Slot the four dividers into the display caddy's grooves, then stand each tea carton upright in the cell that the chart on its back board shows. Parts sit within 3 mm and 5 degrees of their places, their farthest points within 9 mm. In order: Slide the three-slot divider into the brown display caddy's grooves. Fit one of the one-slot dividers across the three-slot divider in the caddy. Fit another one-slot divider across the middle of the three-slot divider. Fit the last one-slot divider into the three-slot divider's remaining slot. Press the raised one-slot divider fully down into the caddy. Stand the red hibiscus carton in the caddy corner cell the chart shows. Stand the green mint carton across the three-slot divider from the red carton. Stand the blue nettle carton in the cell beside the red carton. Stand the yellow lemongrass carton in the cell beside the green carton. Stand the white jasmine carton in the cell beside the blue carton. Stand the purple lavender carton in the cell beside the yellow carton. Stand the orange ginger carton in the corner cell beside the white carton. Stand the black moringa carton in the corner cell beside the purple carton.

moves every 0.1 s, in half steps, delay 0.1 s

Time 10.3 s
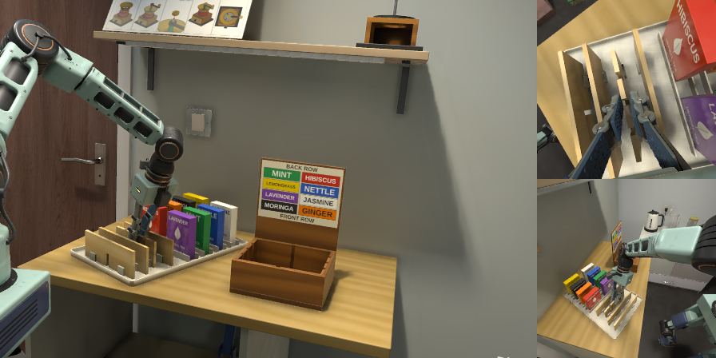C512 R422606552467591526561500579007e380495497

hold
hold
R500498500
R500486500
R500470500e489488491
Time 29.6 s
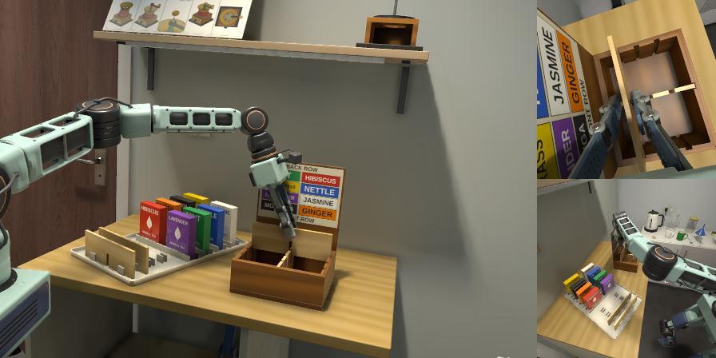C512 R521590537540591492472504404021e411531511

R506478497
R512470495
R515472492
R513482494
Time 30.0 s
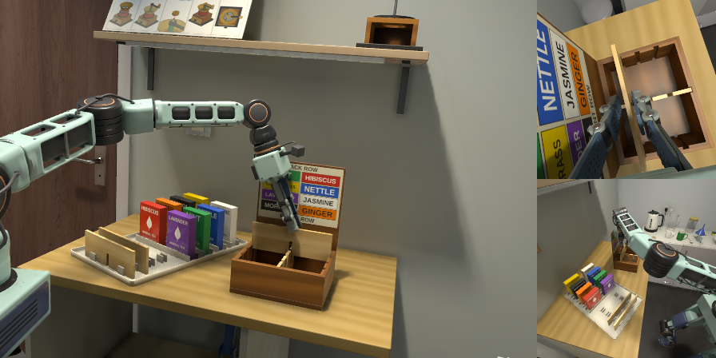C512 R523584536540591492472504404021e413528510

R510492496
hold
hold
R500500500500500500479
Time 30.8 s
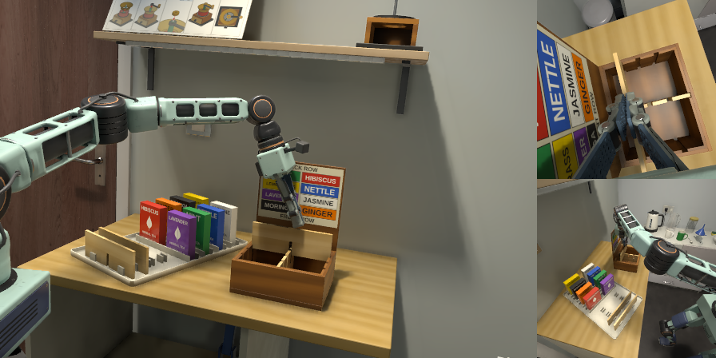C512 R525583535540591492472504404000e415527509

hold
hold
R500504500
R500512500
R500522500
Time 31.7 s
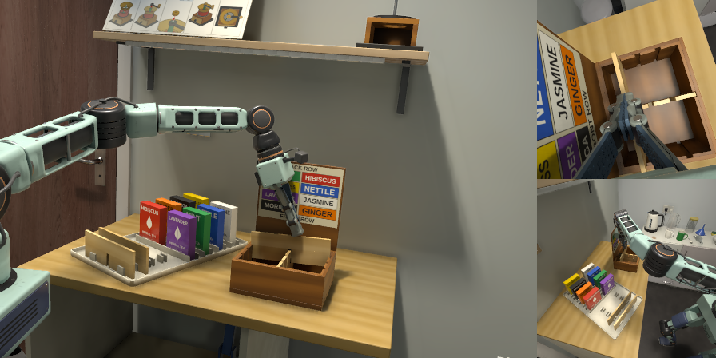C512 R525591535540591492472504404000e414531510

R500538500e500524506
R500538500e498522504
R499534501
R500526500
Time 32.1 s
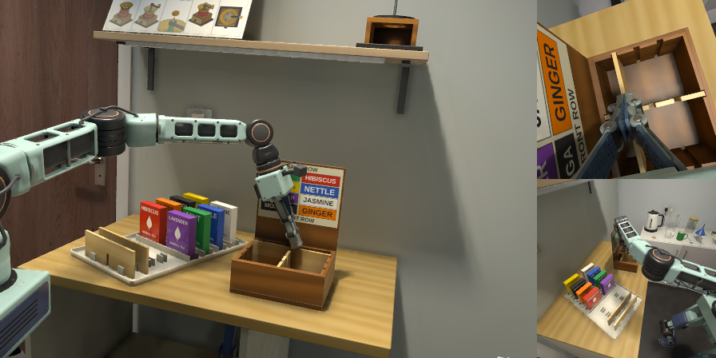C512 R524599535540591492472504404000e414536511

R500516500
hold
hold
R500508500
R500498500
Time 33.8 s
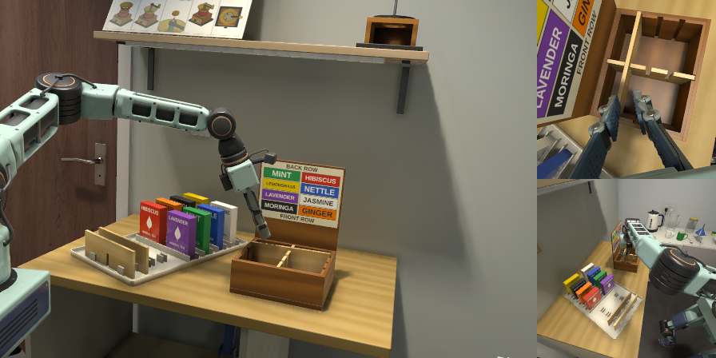C512 R501591537539591514527504404023e388517510

R457498504499462501500
R459498502497464500500
R459498502499464499500
R456498502500464500500
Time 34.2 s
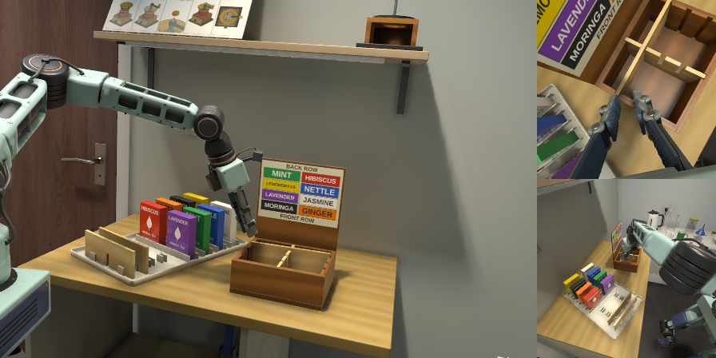C512 R493590537535591523550503413023e384510507

R457498501499464501500
R457498504499462501500e490472482
R457500504500464500500
R456500502500464500500
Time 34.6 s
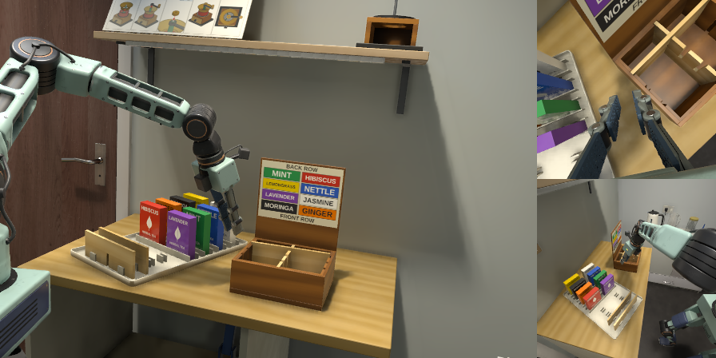C512 R482590538526591533574502433023e380501501

R456500502499464501500
R457498504499464501500
R457498504500462500500
R457500501500462500500
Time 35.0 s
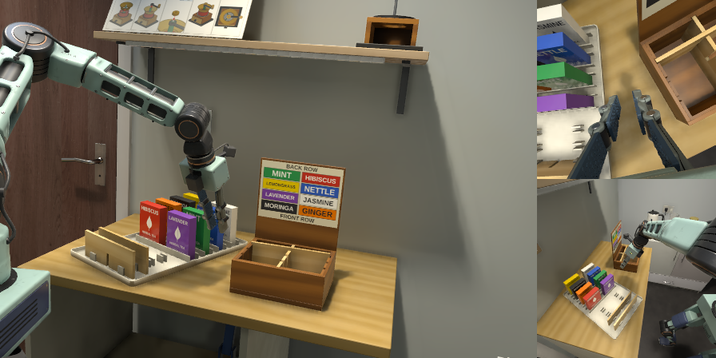C512 R473589538517591539590502457023e380495497

R457500501500464500500e499484487
R456500502499464501500
R457500504497464500500
R459500502500464500500
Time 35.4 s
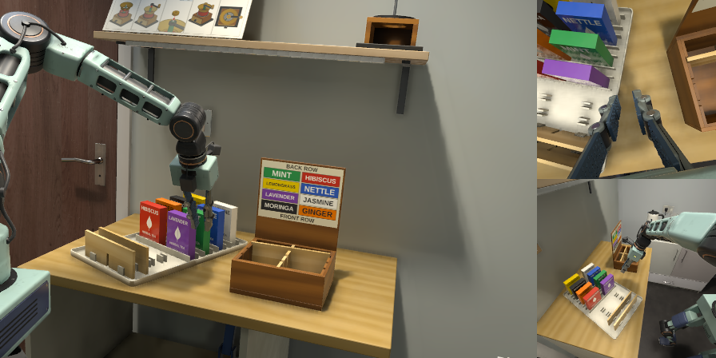C512 R463589539506591541599501483023e379491494

R457500501500462500500
R457502501500462500500
R456502502500464500500
R456502502499464501500e499496496
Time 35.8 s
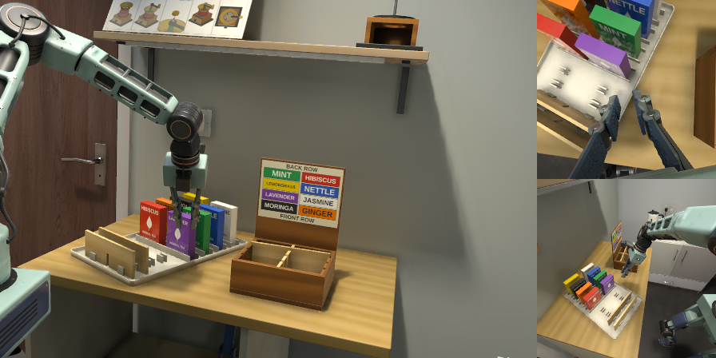C512 R454589539495591542599500511023e380488491

R456500502499464501500
R457502504500464500500
R457502501500464500500
R457502501500462500500
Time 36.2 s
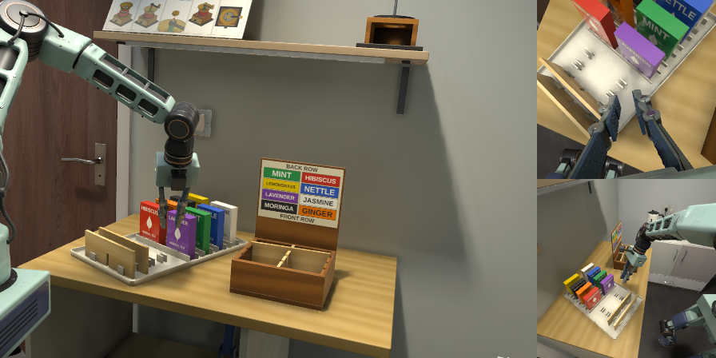C512 R444590539484591538592500538023e380486490

R457504501500462500500
R457504501500464500500e496502501
R456504502499464501500
R455506503499464499500
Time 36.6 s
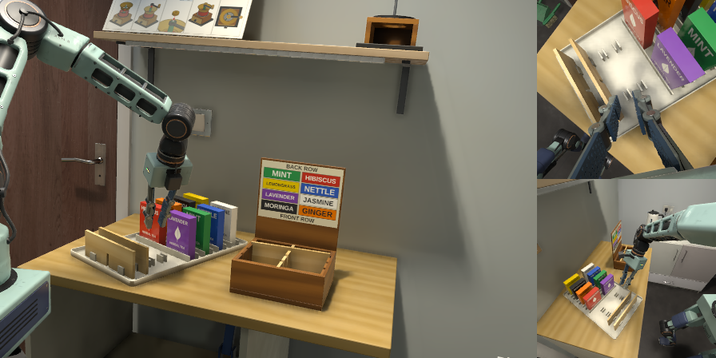C512 R434590539474591532578500563023e379486489

R449512500500466500500
R443514500500468500500
R453516502500478500500
R467516503
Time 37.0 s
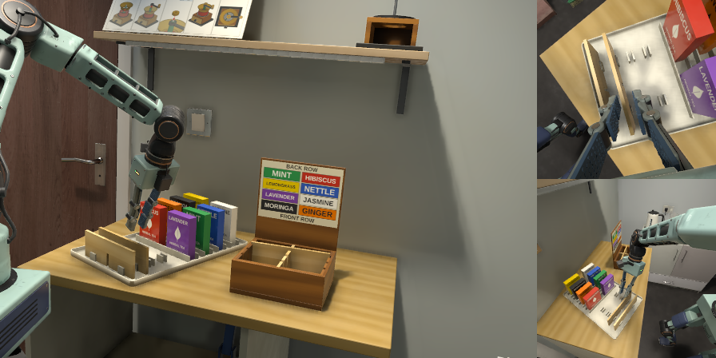C512 R423593540468591526562499579023e377486488

R484512501499498501500
hold
R500500500500500500500
hold
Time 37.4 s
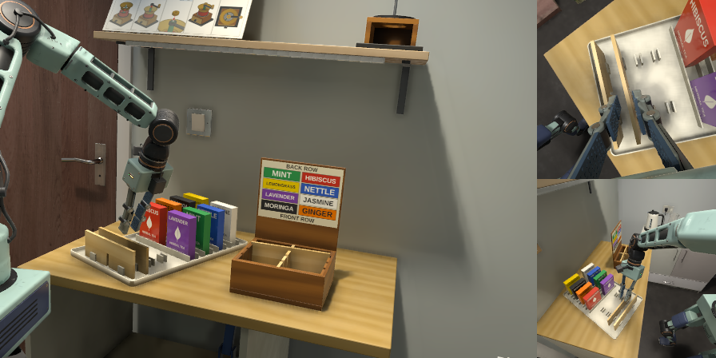C512 R421595540468591525561500579023e376486489

hold
R501504501
R501512501
R499524501501500501500e499514514
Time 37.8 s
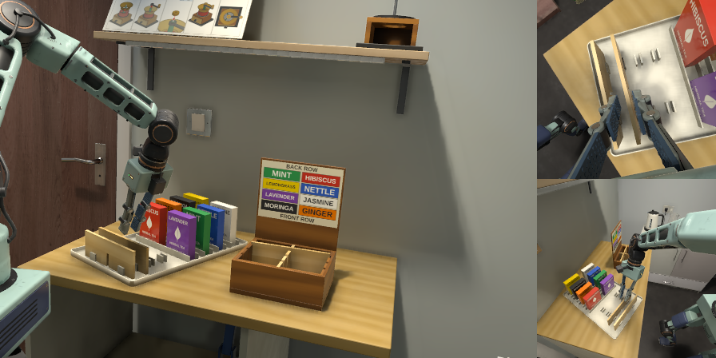C512 R421595540468591525561500579023e376486489

R497532503
R496536504
R497534503
R499526501
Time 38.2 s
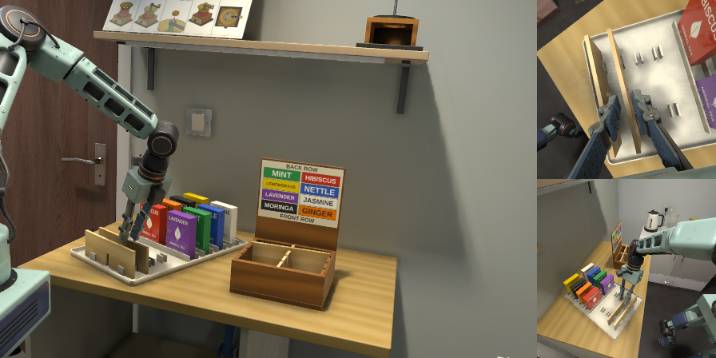C512 R420603541467591525561500579023e377491493

R499516501
R500508500
hold
hold
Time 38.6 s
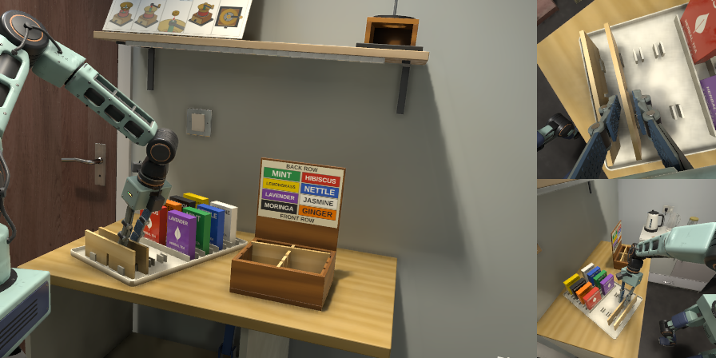C512 R420606541467591526561500579023e377492494

R500500500500500500477
hold
hold
hold
hold
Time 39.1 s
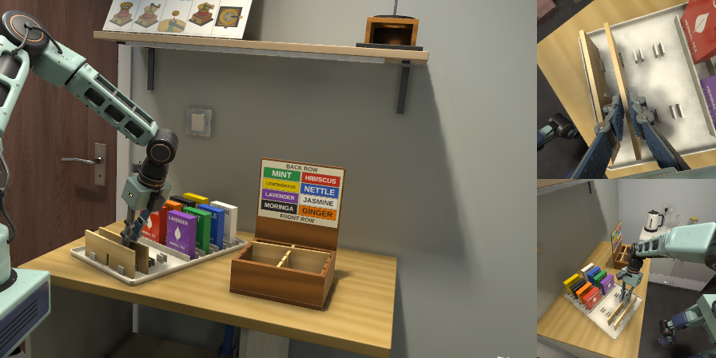C512 R420606541467591526561500579006e377492494

hold
R500496500
R500484500
R500470500
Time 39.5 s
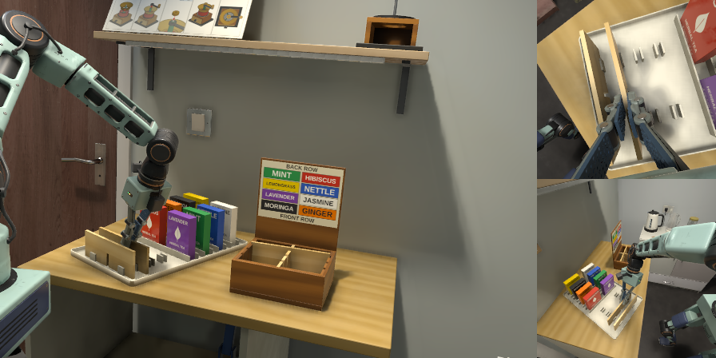C512 R420605541467591525561500579006e377491493

R500448500
R500430500500504500500e486468467
R506424500500518500500e481466461
R513426499501530501500e481466458
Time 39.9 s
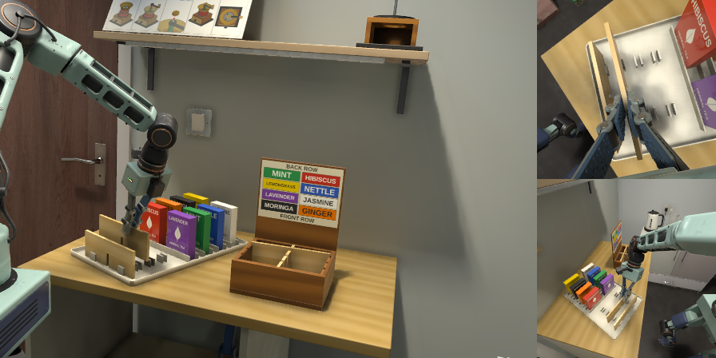C512 R421593541468591527564500577006e374484486

R519440497501536501500
R521454497499536501500
R526464498499538501500
R530468497500538500500
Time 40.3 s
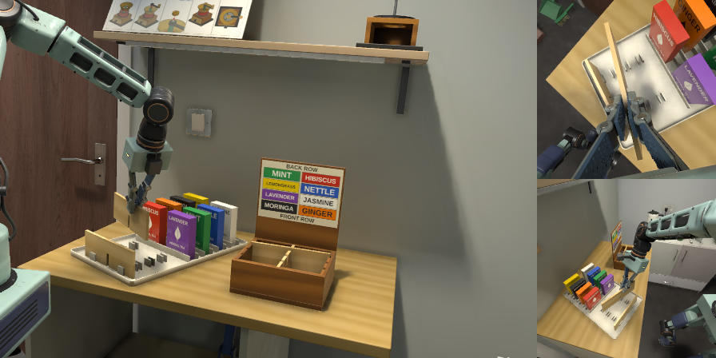C512 R425580540476591534582500557006e371479479

R536470495500538500500
R539474492499536501500
R541480492499536501500
R543484491500538500500e486506505
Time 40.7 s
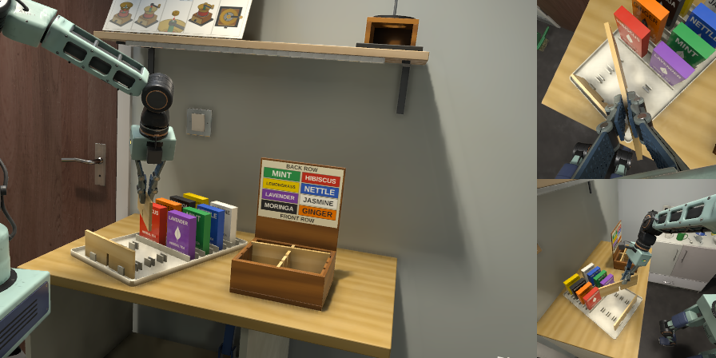C512 R433574539486591539595501531006e369478477

R543488491500538500500
R544492489499538499500
R547492490499538499500
R544494489500538500500
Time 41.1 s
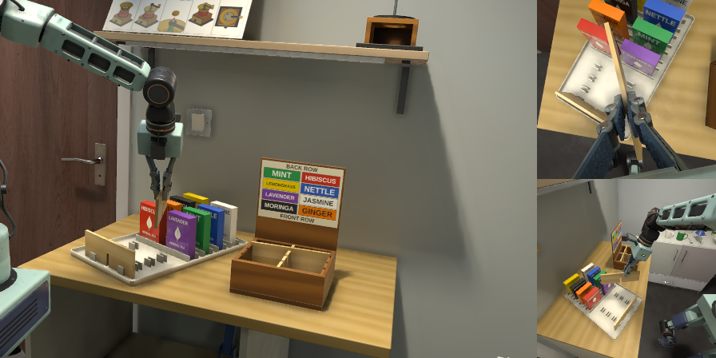C512 R443572537498591541600501502006e366480479

R544496489500538500500
R546498488500536500500
R546498488500536500500
R547498490499538499500e496528528
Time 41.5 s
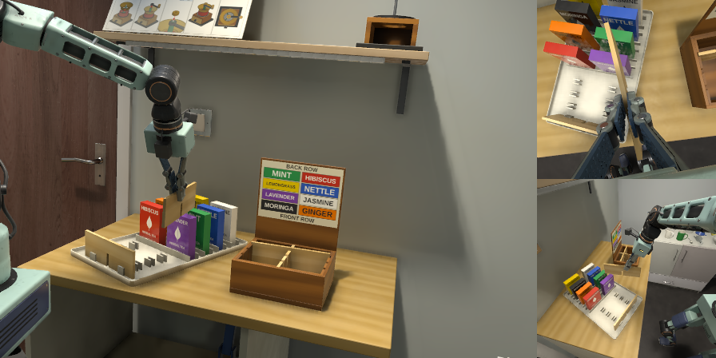C512 R453571534509591540597502474006e366483482

R546500491499538499500e496532531
R544502492500538500500
R544502489500538500500
R546502488500538500500
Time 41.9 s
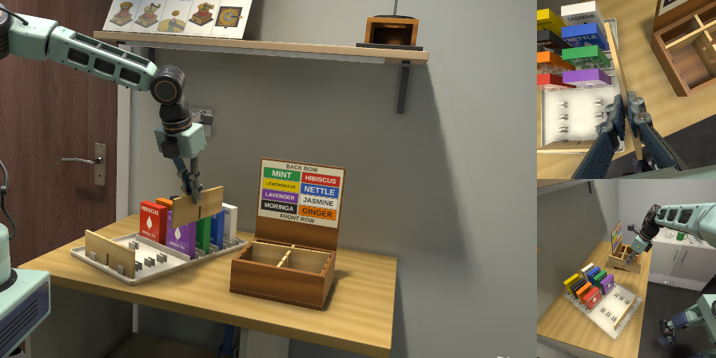C512 R463571532519592535585502447006e366489489

R546504491500538500500
R546504491500536500500
R544504492499536499500
R544506492499538499500
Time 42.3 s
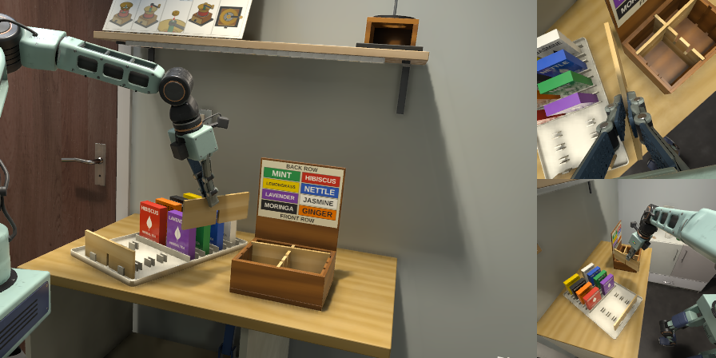C512 R473572530528592527567502425006e368496495

R546506494500538500500
R546506494500538500500e522542534
R546506494500538500500e527546535
R545508497500538500500e530542530
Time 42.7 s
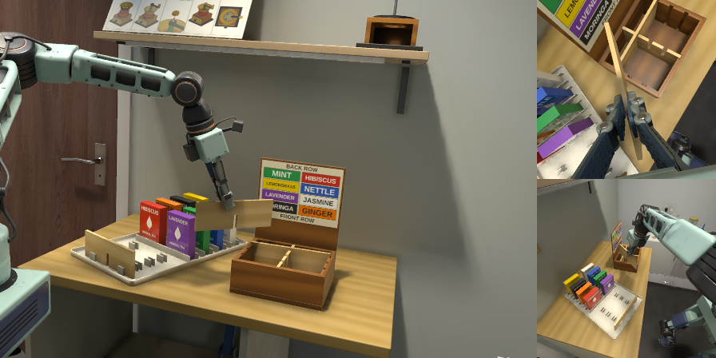C512 R483574529534592517542502409006e373505503

R545508497500538500500
R545510497500538500500
R545510499499536499500
R545512499499536499500
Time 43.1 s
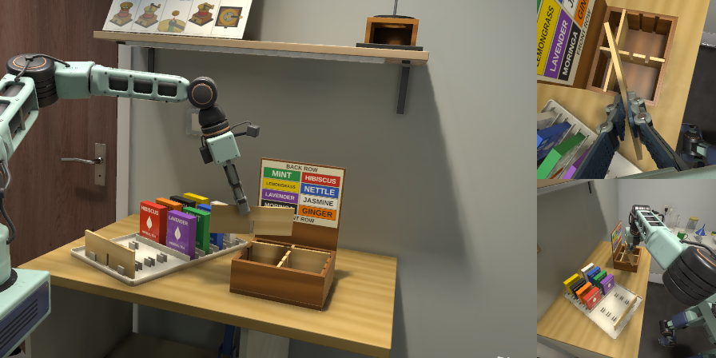C512 R492575528537593508518501402006e380511507

R544512501501538499500
R545514502501538499500
R554520503500536500500
R559526503500532500500
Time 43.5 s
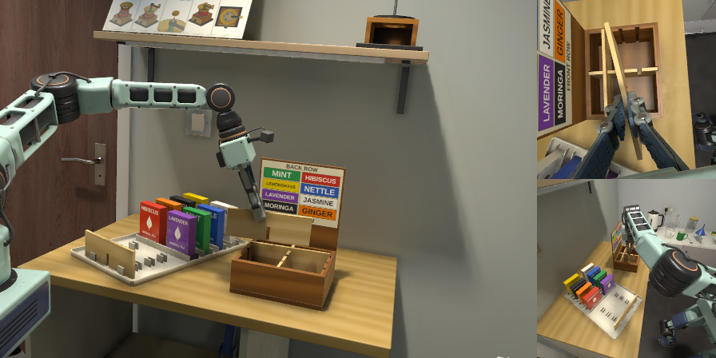C512 R503579528538593495486500401006e394522511

R551526503501520499500
R531518502501508499500
R514508501
hold
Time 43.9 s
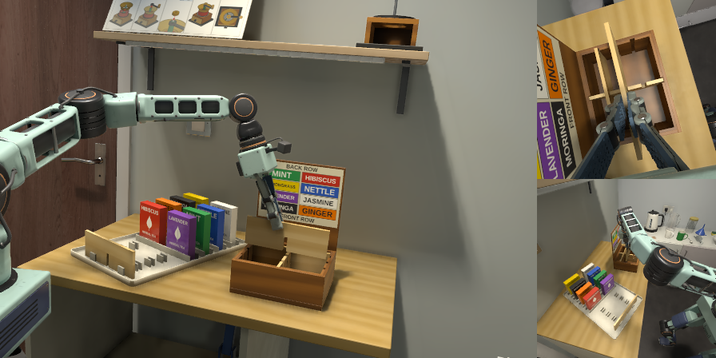C512 R513584529536593490473500404006e403526512

hold
hold
hold
hold
R500502503500500503500
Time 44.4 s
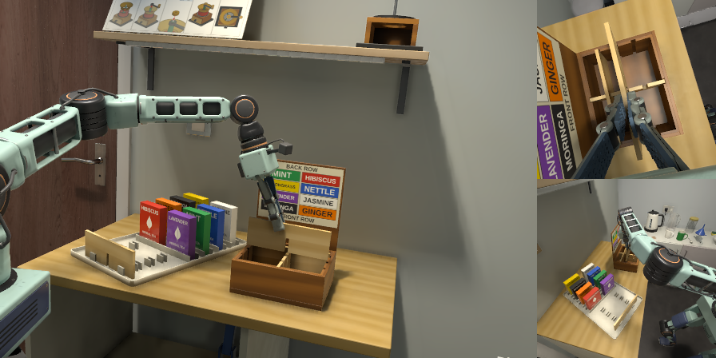C512 R513584529536593490473500404006e403526512

R501506504
R503508503
R501510501499500501500
R501506499
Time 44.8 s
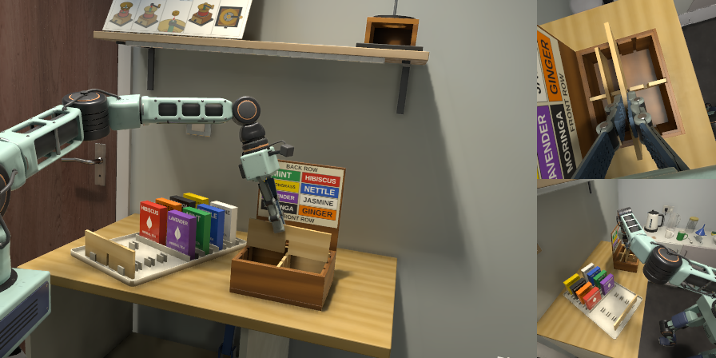C512 R513586529535593489473499404006e405527512

R504504499
R500502500500500497500
R499506501499500493500
R496508501
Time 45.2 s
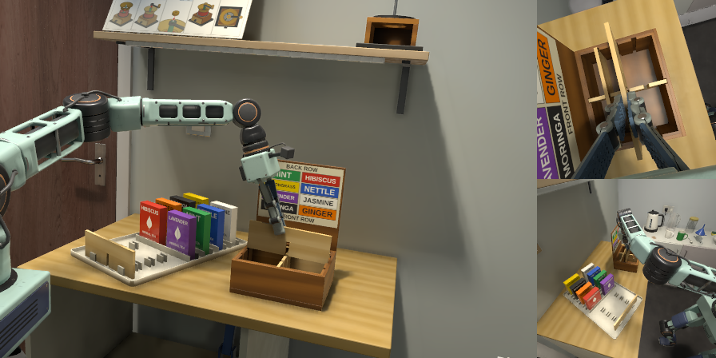C512 R513587529537592489473499404006e403528512

R497510500
R500510500
R500510500
R499508501
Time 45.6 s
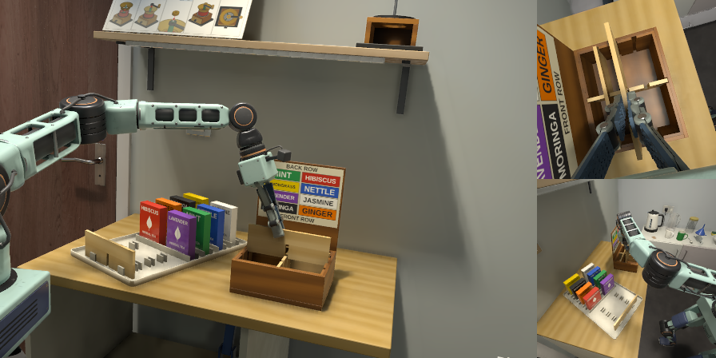C512 R513589529538592489473499404006e402529512

hold
R500500500
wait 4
R499498499
hold
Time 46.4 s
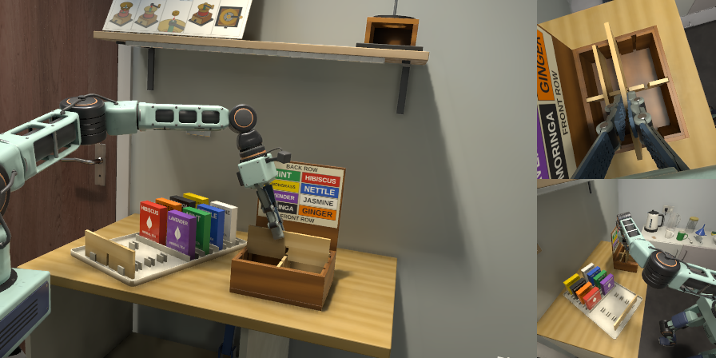C512 R513589529537592489473499404006e402529513

hold
hold
R500504500
R499512499
R499524499
